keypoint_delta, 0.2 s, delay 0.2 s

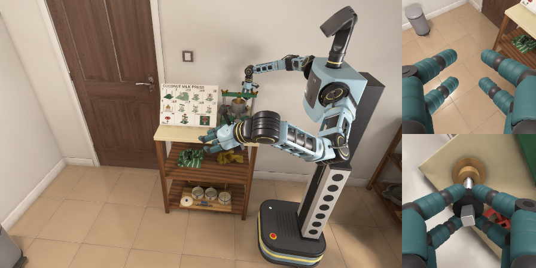R 363 792 1695, 0 100 0, -64 0 -77, 6, tips 19 -11 128, 19 11 128, -19 9 128, -19 -11 128. L 24 431 604, -62 56 55, 66 0 75, 25, tips 19 20 131, 19 -21 131, -19 -21 131, -19 20 131. Base. Camera 907, 0 56 83, 100 0 0

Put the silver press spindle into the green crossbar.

R484435484491501498506501501t499514493i500477486m500478487r500522486 L500500500498500496504500503t500500500i500500499m500499500r500500500 B500500500
